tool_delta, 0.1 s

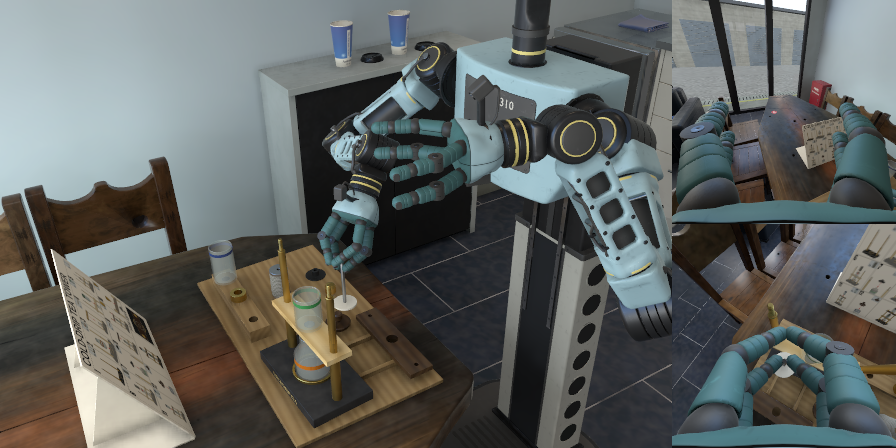R -33 674 991, -37 73 -58, -84 1 55, 0, tips 18 -4 130, 19 9 130, -19 10 132, -19 -9 132. L 49 347 723, -99 7 -11, -11 -2 99, 112, tips 19 66 131, 19 -66 131, -19 -66 131, -19 66 131. Base. Camera 992, -3 51 86, 100 6 0

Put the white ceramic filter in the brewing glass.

R549531481494500506500t500503499i500495498m500493498r500507497 L500500500500500500500i500500500m500500500 B500500500
